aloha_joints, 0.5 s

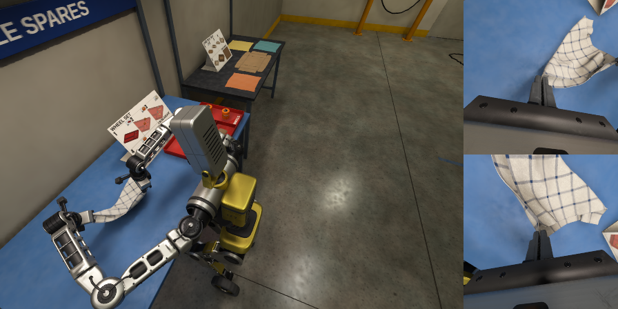R joints 126 -4 -110 87 -60 70 16, 399 94 111, 16 3 -99, 89 -43 13, 2. L joints 102 69 -84 93 -72 79 -24, 496 317 152, 33 -39 -86, -76 -65 1, 2. Torso joints 313. Base. Camera -219 475 1005, 25 -63 -74, -93 -37 0
[1.783, 1.212, -1.465, 1.620, -1.250, 1.385, -0.414, 0.02, 2.201, -0.068, -1.923, 1.511, -1.045, 1.228, 0.282, 0.02, 0.313, 0.000, 0.000, 0.000]

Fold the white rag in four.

[1.860, 1.234, -1.434, 1.674, -1.242, 1.454, 0.013, 0.03, 2.289, 0.006, -1.861, 1.578, -1.061, 1.266, 0.215, 0.03, 0.313, 0.000, 0.000, 0.000]
